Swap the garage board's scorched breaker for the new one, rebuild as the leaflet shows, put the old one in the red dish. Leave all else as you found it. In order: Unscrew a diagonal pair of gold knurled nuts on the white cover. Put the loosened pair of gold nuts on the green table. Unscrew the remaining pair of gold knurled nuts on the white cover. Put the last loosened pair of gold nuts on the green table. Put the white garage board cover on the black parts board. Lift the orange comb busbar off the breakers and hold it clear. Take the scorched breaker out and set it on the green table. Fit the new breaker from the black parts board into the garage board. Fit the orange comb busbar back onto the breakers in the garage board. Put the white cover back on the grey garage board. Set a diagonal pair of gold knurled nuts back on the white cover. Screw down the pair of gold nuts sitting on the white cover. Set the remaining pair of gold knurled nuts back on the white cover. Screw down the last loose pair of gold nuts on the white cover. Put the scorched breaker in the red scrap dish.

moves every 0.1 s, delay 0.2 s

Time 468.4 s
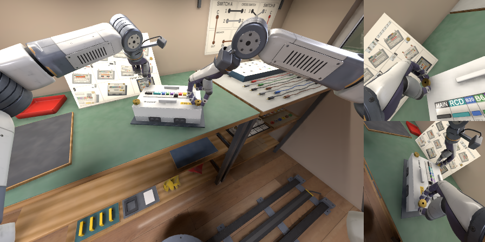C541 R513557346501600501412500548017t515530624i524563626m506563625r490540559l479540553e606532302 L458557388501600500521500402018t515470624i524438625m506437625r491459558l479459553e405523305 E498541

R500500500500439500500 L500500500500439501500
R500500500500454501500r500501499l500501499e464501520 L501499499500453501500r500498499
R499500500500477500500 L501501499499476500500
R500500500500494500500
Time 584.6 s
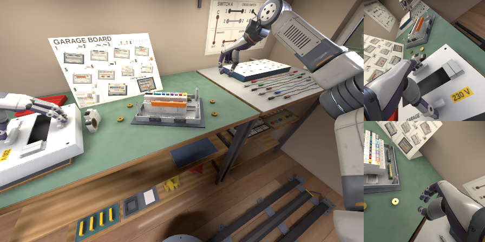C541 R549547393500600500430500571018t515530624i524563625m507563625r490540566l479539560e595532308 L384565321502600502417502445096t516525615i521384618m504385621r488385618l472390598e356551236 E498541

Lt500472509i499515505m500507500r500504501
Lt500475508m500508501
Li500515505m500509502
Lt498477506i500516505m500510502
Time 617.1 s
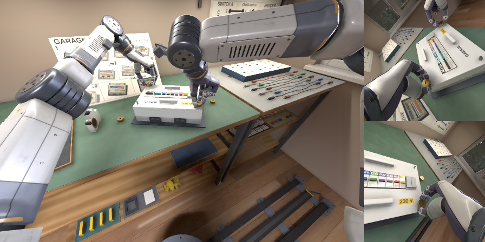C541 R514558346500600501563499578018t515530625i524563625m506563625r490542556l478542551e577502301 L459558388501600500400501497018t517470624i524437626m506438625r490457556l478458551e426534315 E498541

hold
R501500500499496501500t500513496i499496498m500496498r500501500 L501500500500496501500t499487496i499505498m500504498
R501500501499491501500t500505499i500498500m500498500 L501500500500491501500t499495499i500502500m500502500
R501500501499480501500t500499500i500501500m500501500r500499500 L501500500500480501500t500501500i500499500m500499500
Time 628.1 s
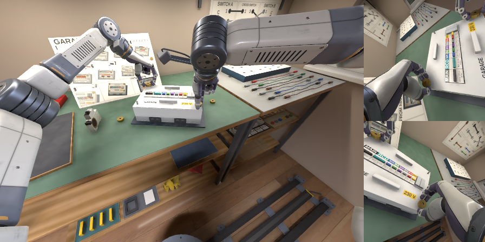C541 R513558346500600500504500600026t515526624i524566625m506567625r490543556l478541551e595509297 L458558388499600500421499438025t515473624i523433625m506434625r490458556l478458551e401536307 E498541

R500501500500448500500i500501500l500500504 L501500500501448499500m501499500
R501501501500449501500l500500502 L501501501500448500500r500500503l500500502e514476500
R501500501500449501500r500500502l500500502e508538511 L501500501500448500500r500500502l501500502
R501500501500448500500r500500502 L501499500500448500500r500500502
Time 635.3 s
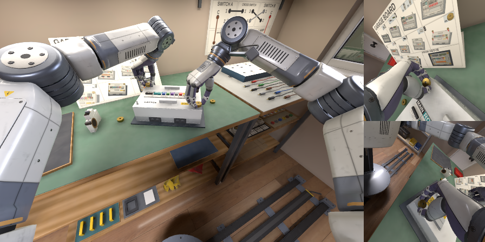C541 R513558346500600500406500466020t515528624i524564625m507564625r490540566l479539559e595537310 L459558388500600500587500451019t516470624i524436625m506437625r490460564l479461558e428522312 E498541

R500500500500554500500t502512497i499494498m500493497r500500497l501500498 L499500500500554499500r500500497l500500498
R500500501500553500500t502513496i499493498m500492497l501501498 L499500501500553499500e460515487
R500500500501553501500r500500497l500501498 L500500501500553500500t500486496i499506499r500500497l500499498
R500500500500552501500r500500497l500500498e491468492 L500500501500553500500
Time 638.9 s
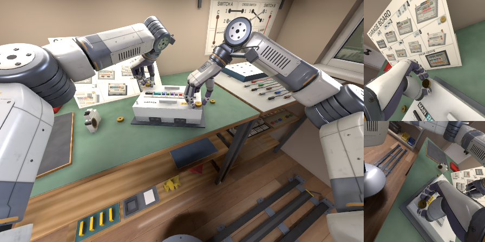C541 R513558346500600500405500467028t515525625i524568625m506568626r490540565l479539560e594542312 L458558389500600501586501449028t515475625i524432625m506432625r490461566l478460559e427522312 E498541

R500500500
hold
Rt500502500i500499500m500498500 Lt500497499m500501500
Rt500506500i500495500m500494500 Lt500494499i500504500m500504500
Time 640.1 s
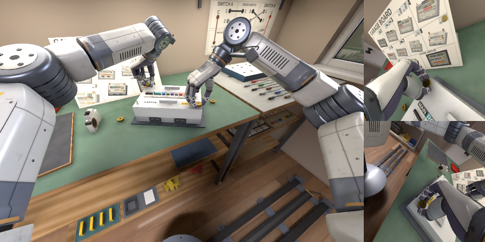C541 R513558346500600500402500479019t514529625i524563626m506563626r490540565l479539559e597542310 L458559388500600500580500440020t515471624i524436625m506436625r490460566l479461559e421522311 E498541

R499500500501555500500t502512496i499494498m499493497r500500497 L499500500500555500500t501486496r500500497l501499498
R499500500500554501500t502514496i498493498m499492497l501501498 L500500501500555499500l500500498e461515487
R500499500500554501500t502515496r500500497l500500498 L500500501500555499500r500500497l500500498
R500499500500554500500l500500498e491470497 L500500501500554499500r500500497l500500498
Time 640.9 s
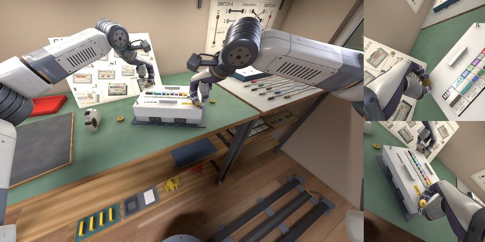C541 R514558346500600500471500596018t514530624i524563625m506563626r491540558l479540553e599523303 L458558388499600500446499416019t518470624i524436625m506437625r491460559l479460553e400535306 E498541

R500499500500543500500 L501500500501544499500t496487496r499499499l500499499
R501500500500535500500e469480504 L501500499500536500500
R500500500500530500500t507515496r500502499l500501499e471472496 L501500499500531501500
R500499500500527500500e473471493 L501500499500527501500t494487496i499508498m500504498r500498499l500499499
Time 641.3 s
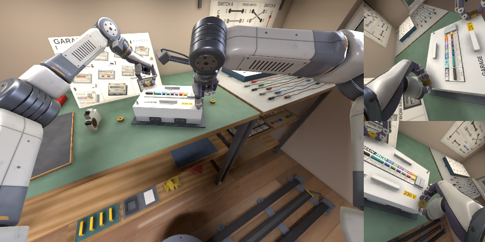C541 R513558346500600500536500593018t512530624i524562625m506563626r490541556l478541552e585514306 L458558388501600500406501466018t518470624i524435625m506438625r490459557l479459552e412537312 E498541

R501499500500517500500 L501500499500517501500
L501500499500507501500
hold
hold
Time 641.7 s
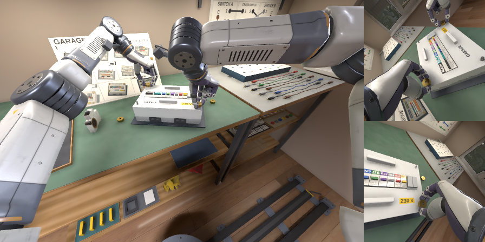C541 R513559346500600500562500578018t512530624i524562625m506563626r490543556l478542551e578506304 L459559388501600500400501495018t515470624i524436625m506438624r490457556l478458551e424535315 E498541

Rt505511498i499496499m500494498 Lt498491497i499504499m500503499
Rt502503499i500499499m500498499 Lt499497500i500501500m500501500
Rt500499500i500501500m500501500 Lt500501500i500499500m500499500
Rt500497500i500503500m500504500 Lt500503500i500497500m500496500
Rt500495500i500505500m500506500 Lt500505500i500494500m500494500
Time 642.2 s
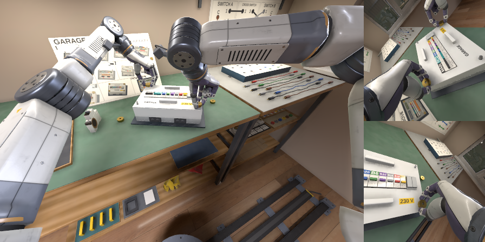C541 R513559346500600500563500578019t512529624i525562625m506563626r490543556l478542551e578506304 L458559388500600500400500497019t515471624i524436625m505437625r490457556l478458551e425534315 E498541

Rt502491500i499511500m500510500r500499502l500499501 Lt500509499i500492500m500491500r500501502l500501501
Rt502493500i499509500m500507500r500498506l501498505 Lt500507500r500502506l501502505
Rt502496500r500498504l500498504 Lt500504500m501496501r500502504l500502504
Rt501500500i500501500r500498507l501499506 Lr500503504l501502506
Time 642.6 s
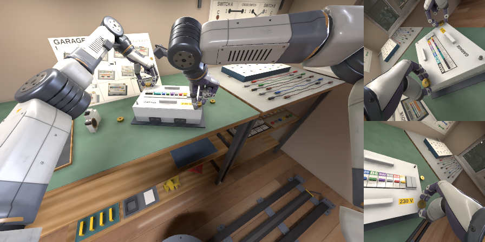C541 R514558346500600500563500578034t513522625i524571625m506571626r490542557l478541551e578506304 L458559388500600500400500497033t515478624i524429625m506430625r490458557l478459551e425534315 E498541

Lr500501505
R499499500r500500504l501500504e498496497 L500498500l501501504
R499493500t501500500r500500502l500500502e497489492 L500492500
R500486499e497484489 L500485499r500500502
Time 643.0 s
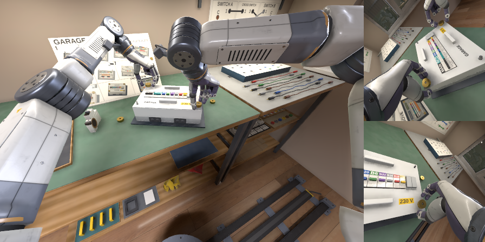C541 R513558346500600500563500578038t514520624i524574625m506574626r490540564l479540558e578506304 L458559388500600500400500497038t515480624i524427625m506427626r490460563l479461558e426534315 E498541

R501481499r500500501e498485490 L500481499501498500500r500500501
R501482500 L500482499500496500500
R502488504500498500500 L497488497500495500500
R504494508500495500500 L494495493500495500500
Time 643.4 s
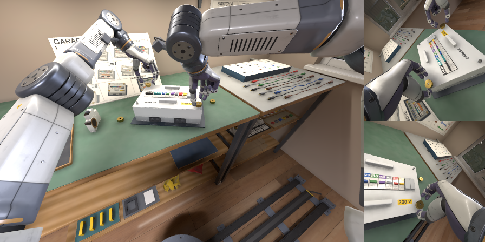C541 R513553346500600500563500578038t515520625i524574625m506574626r490540566l478539559e577500301 L458553388500600500400500495038t515480624i524427625m506427626r490460566l479461559e429530315 E498541

R509498514500491500500 L489499484500493500500
R512499519500488500500 L486499478500490500500
R517500524500484500500 L483499472500487500500e441511478
R522500532500479500500 L479499464500484499500e438509470
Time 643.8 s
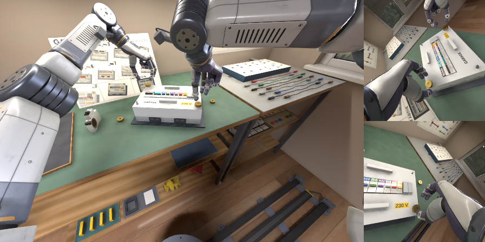C541 R516550350500600500555500583038t515520625i524574625m506574626r490540566l478539559e582502300 L455550384499600500401499486038t515480624i524427625m506427626r490460566l479461559e410534311 E498541

R527500539500475500500 L476500457500481499500e437509461
R529499543500473500500 L474500453500480499500e442509457
R528500542501472500500 L474500454499480500500e451505455
R525504538501472500500 L476503458499480500500
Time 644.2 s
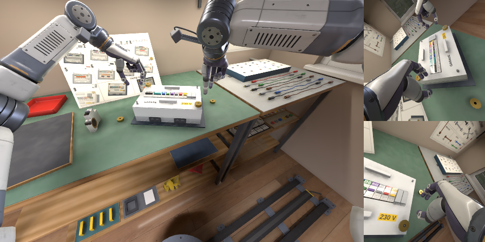C541 R525550364500600499527501596038t515520625i524573625m506574626r490540566l478539559e593510300 L446550369500600501407500462038t515480624i524427625m506427626r490460566l479461559e385537296 E498541

R522511532501473500500 L479509464499480500500
R516519524501474500500 L485517473500481500500
R511526517501476500500 L489525482500482500500
R506530510500478500500 L494531490499484500500
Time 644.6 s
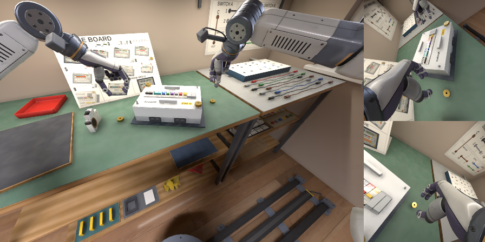C541 R535552379500600500488500599038t515520625i524574625m506574626r490540566l478539559e601521301 L436552352500600500422500437038t515480624i524427625m506427626r490460566l479461559e370540279 E498541

R503530504500481500500 L497531496499486499500
R501523501500486500500 L499524499500490500500
R500515500500492500500 L500515499500494500500
R500506500 L501507499
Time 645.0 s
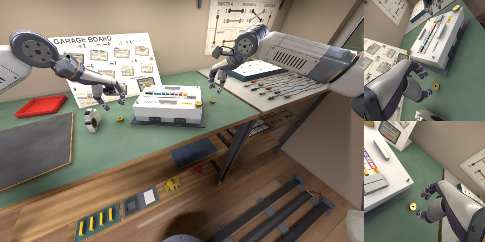C541 R538564382500600500460500592038t515520625i524573625m506574626r490540566l479539559e605530301 L434564348500600500438500422038t515480624i524427625m506427626r490460566l479461559e366544273 E498541

R500502500500499500500
hold
hold
hold
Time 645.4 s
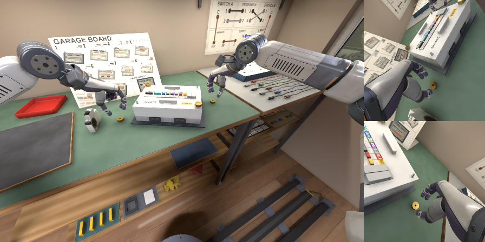C541 R538567382500600500455500589038t515520625i524573625m506574626r490540566l479539559e605531301 L434567348500600500441500419038t515480624i524427625m506427626r490460566l479461559e366545272 E498541

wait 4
L499500500
hold
hold
hold
R499508500t500502500m500498499 L500508500t500498500m500502500
R499516500t500507499i500498500m500496499r500500499l500500499 L501516499t501493499i500503500m500504499r500499499l500499499
R499522500t500504499i500499500m500498499r499500500l501500500 L501521499t500497500i500501500m500502500r500499500l500499500
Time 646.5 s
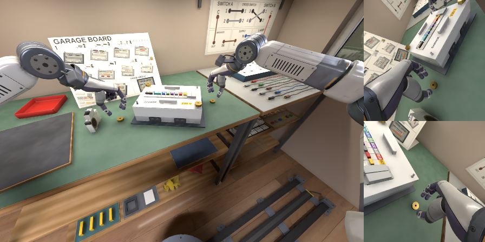C541 R538567382500600500455500589038t515520625i524573625m506574626r490540566l478539559e605531302 L434567348500600500441500420038t515480624i524427625m506427626r490460566l479461559e366545272 E498541

R499522500t500499500i500499500r499500500 L500521500t500501500m500499500
R500519499m500501500r500500501e503505499 L500518500t499503500r500500501l500500501
R500513500e502502499 L500513500t500502500
R500507500t500499500 L500507499
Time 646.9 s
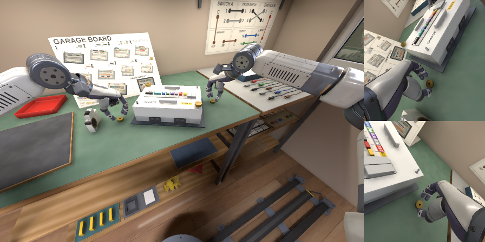C541 R537576382500600500455500589033t515523624i524572625m506571625r490540566l479539559e606535302 L434575348500600500441500419034t515477624i524428625m506429625r490459566l479460559e365548271 E498541

hold
hold
hold
Rt500505500i500496500m500496500 Lt500495500i500505500m500505500
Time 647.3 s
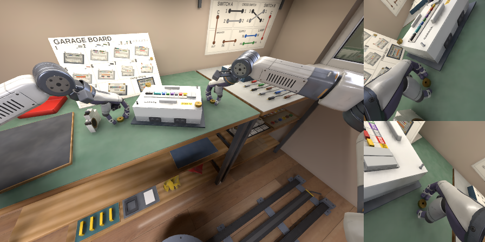C541 R537578382500600500455500589035t515522624i524572625m506572625r490540566l479539559e606535302 L434578348500600500441500420035t515478624i524428625m507428625r490460566l479461560e365549270 E498541

hold
Ri500496500m500496500 Li500505500m500505500
Rt500504500i500496500m500496500 Lt500497500i500505500m500505500
Rt500504500i500496500m500496500 Lt500497500i500505500m500505500
Ri500496500m500496500 Lt500497500i500505500m500505500
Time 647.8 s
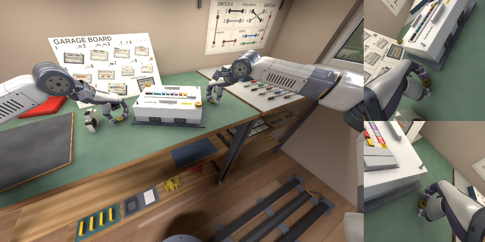C541 R537578382500600500455500589026t515527624i524567625m506567625r490540566l479539559e606535302 L434578348500600500441500420025t515473624i524434625m506434625r490460566l479461560e365549270 E498541

Rt500504500i500496500m500496500 Lt500499500i500505500m500506500
Rt500499500i500501500m500498500 Lt500498499i500501499m500502499
Rt500505498i499498499r500500499 Lt500492498i499503499m500503498r500500498l500500498
Rt501511497i499496499m500497498r500500497l500500498 Lt501485496i499504498m499504497r500500497
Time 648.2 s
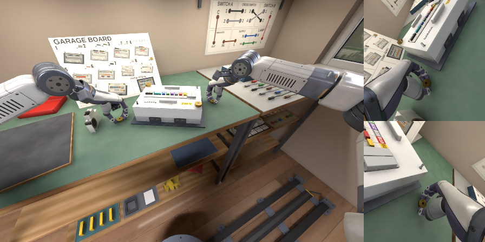C541 R537578382500600500455500589021t515528625i524564625m506563625r490540566l479539559e606535302 L434578348500600500441500420021t515474624i524438626m507438626r490460566l479461560e365549270 E498541

Rt501513497i499494499m500496498 Lt501485496i499506498m499506497l501500497
Rt501511497r500500497l500500497 Li499507498r500500497
R500496500t501511497i499493498m500494498r500500497 L500497500r500500497l501499497
R500490500r500500497l501501498 L500490501
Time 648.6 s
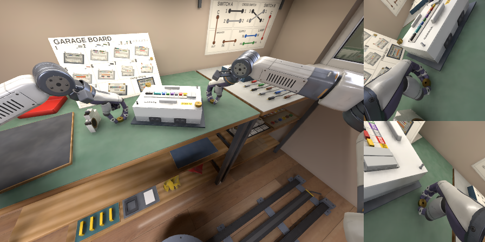C541 R537578382500600500455500589019t515531624i524565626m506564625r490540563l479539557e606535302 L434578348500600500441500420018t515471624i524438625m506438625r490460563l479461557e365549270 E498541

R500480500500497501500r500500497l501501498 L500481501500497500500r500500497l500500498
R500471500500491501500t500512497r500500497l500501498 L500473500500492500500l500500498e502486502
R500463500500482500500l500500498 L500468499500483500500r500500497l500500498e504482504
R499459500500471500500r500501497l500500498 L501465499500472500500
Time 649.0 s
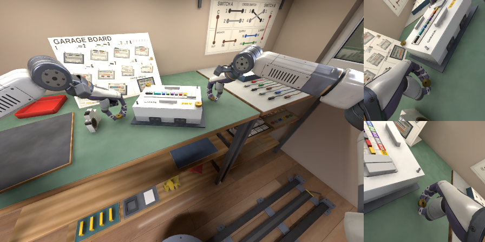C541 R537573382500600500452500588018t515530624i524564625m506563625r490540560l479540555e606534302 L434573348500600500443500418018t515471624i524438625m506438625r491460560l479460554e365548271 E498541

R497460500500464500500t501513496i499493498m500494498l500501498 L502465500500465500500r499499498l500499498
R492466501500462500500 L504467501500462500500
R483474502500461500500e463494521 L509472502500462501500
R474483503500461500500r499501499l500501499 L515478502500462501500r500499499l500499499
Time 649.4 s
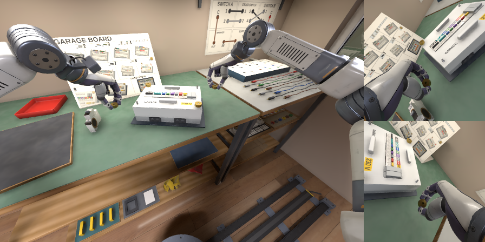C541 R536557382500600500421500561018t515530624i524564625m506563625r490541557l478541552e602532304 L434559348500600500480500402018t515471624i524438625m506438625r490459557l479459552e367540274 E498541

R468490503501463500500 L522485503500461500500
R466497503501466500500 L529492504500461500500e541466533
R470501503500471500500r500502499 L533497505500463500500r500498499e546457526
R478503502500479499500 L531498504500467500500e547453517
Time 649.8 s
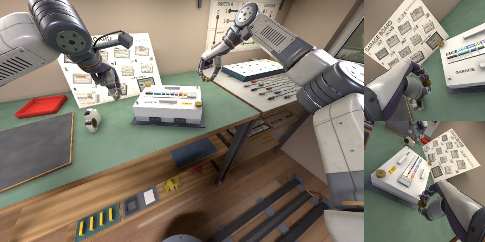C541 R525550383499600500401499511018t515531624i524564625m506563625r490542556l478542551e584531314 L442551349500600500535500406018t515471624i524438625m506438625r490458556l478458551e378529285 E498541

R487506501500487499500 L525500503500473500500e542461510
R493508501 L519503502500479500500e533471506
R498509501 L512507501500487500500e521483503
L505509501e509491500
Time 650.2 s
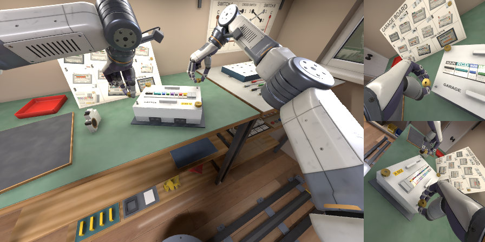C541 R517552384500600500401500484018t515531624i524564625m506563625r490543556l478542551e562530319 L454551350500600500574500432018t515471624i524438625m506438625r490457556l478458551e400510294 E498541

L501508500e503497499
L500504500e501499499
hold
R500500500
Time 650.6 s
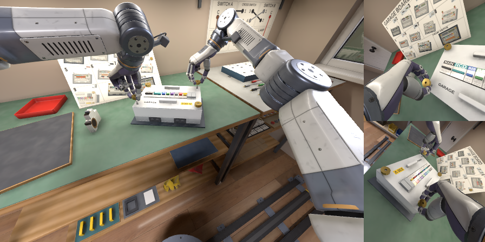C541 R517553384500600500401500484018t515531624i524564625m506563625r490543556l478542551e563530319 L455554351500600500577500436018t515471624i524438625m506438625r490457556l478458551e402507294 E498541

hold
hold
R500501500 L500501500
L501502500e502495498
R501503501 L501503500e503492496
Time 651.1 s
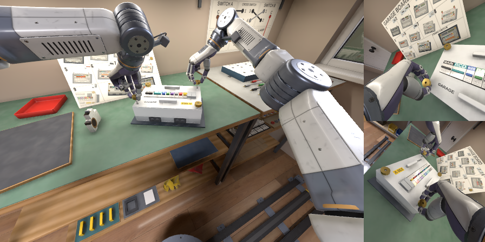C541 R517553384500600500401500484018t515531624i524564625m506563625r490543556l478542551e563531319 L455553351500600500577500436018t515471624i524438625m506438625r490457556l478458551e402507294 E498541

R501504500 L501503500e503493496
R501505500 L500504500e501497498
R500504500 L500504500
R500504500 L499505500
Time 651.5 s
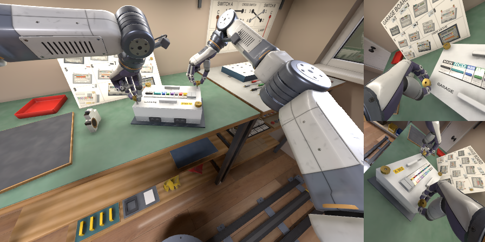C541 R517555384500600500401500484018t515531624i524564625m506563625r490543556l478542551e563531319 L456555351500600500577500436018t515471624i524438625m506438625r490457556l478458551e403505293 E498541

R500504500 L499505500
R500505500 L500505500
R500505500t502512497m499493497 L500505500
hold
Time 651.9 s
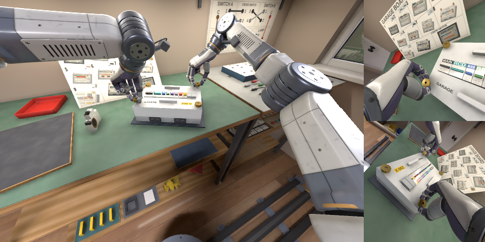C541 R517557384500600500401500484018t515531624i524564625m506563625r490543556l478542551e565533319 L456557351500600500576500436018t515471624i524438625m506438625r490457556l478458551e403506293 E498541

hold
hold
R500500500500508500500 L500500501500508500500
R500500500500518500500 L500500501500518500500
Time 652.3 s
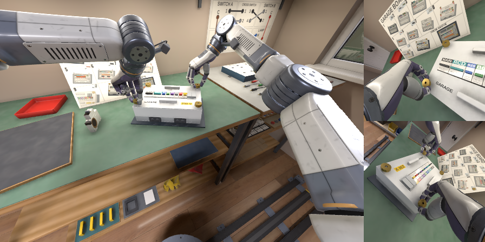C541 R517558384500600500401500484018t515530624i524564625m506563625r490543556l478542551e566533319 L456558351500600500576500436018t515471624i524438625m506438625r490457556l478458551e402506293 E498541

R501500501501533500500e547500489 L500500500500532500500
R501500501501544500500 L500500501500544500500
R501500500500550501500e545488481 L500500500500550500500e461522480
R500500500500551501500 L500501500500551500500
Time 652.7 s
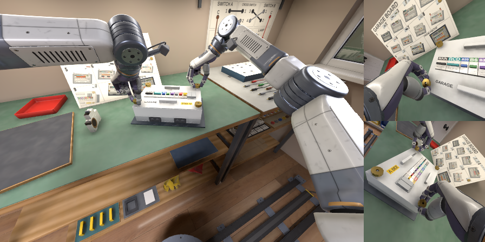C541 R517558384501600500400501508018t515530624i524564625m506563625r490543556l478542551e576534317 L456558351500600500559500419018t515471624i524438625m506438625r490457556l478458551e397508291 E498541

R500500500500551501500 L500501500500551500500i499507498m501505499
R500500501501551501500e506470487 L500501501500551499500e474527488
R500500501501551500500 L500500501500551499500
R500500501500552500500 L500500500500551500500
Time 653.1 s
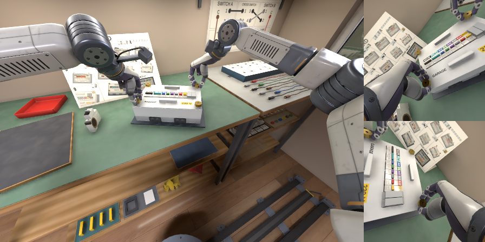C541 R517558384500600500430501572018t516530624i524564625m506563625r490543556l478542551e590527310 L456558351499600500491500400018t515471624i524438625m506438625r490457556l478458551e382518284 E498541

R500500501500552501500 L500501501500551500500e497537514
R500500501500553501500e462476502 L500501501500553500500e506544525
R500501501500556500500t500514496m500495498 L500501501500556500500
R500500502500558500500 L500501500500558500500
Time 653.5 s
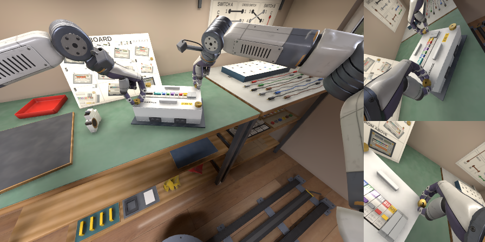C541 R517558384500600500496500600018t516530624i524564625m506562624r490543556l478542551e584516308 L456558351500600500427499431018t515471624i524438625m507438626r490457556l478458551e377530284 E498541

R501500502500560500500e438498510 L500501500500560500500
R501500501500552500500 L500501501500553500500e533500529
R500500500500531500500 L500501501500531500500
R501500500499511500500
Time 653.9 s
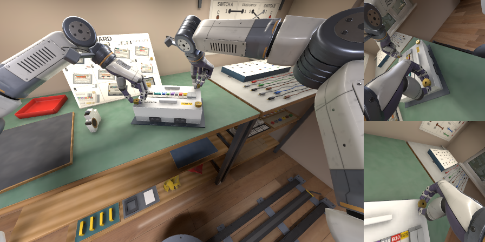C541 R517558384499600501569500572018t514529624i523562625m506562624r490543556l478542551e563511311 L456558351500600500400500505018t515471624i524438625m507438626r490457556l478458551e385541297 E498541

Rt504515496i499496499
L500501500500500501500
Rt503513497m500496499 Lt500489498i498507498
R501500500500497500500t501506499i500498500m500499500 L500500500500497501500t500495499i499503499m500502499
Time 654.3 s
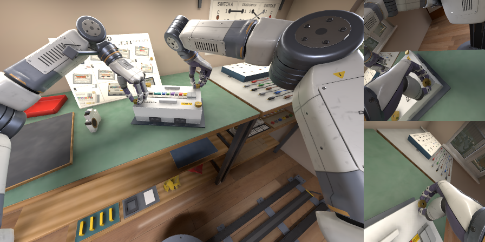C541 R517558384500600501586500551018t514529624i523562625m506562624r490543556l478542551e554512312 L456558351501600500405501532018t516471624i524438625m507438626r490457556l478458551e391540301 E498541

R501499500500493500500t499499500i500501500m500501500 L500499499500493501500t500501500i500499500m500499500
R501499500499477501500t499497500i500503500m500503500 L500499499500477501500t500503500i500497500m500497500
R501500500499459501500t499497500i500503500m500504500e543494493 L500499500500459500500t501503500i500496500m500497500
R501500498499448501500m500503500 L500499499501449500500
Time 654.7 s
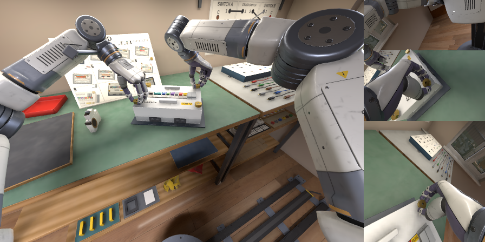C541 R517558384501600501582499557021t514527625i523563625m506563625r490543556l478542551e558511311 L456558350500600500403500525021t515473624i524437625m507437626r490457556l478458551e388540299 E498541

R500499498499445500500i500501500 L500499499501446500500t500499500e473488469
R499500499499445500500i500501500m500501500r500499502l500499501 L501500500501446500500t500499500i500498500m500497500r500501501l500501501
R499501500500444501500t501500500i500501500e544519495 L500500500500446499500i500499500r500501502
R500501500500445501500i500501500m500501500r500498506l500498503 L500500500500447499500r500502506l501502505
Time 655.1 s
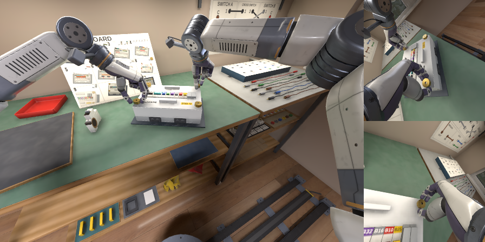C541 R517557384501600500535500594026t514525625i523566625m506566625r490543556l478542551e574511309 L455558351499600500407499464026t516474624i524433625m507434626r490457556l478458551e379537290 E498541

R500500500500446501500t501501500i500501500 L501499500500447499500t499501500m500500499r500501504l500501504
R500500500500448501500r500499503l501498504 L501499500500448500500l500501503e514474505
R500500501500448501500r500500502e503539514 L500500501500448500500r500502504l500500502
R501500501500448501500m501501501r500500502l501499503 L500500501500447500500
